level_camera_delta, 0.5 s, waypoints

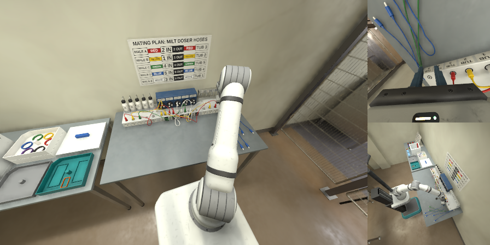R 327 624 753, 33 93 18, -93 29 21, 28. Base. Head -17 47. Camera 747, 0 73 68, 100 0 0

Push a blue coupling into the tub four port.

R511559508481504539500 B500500500 E500499
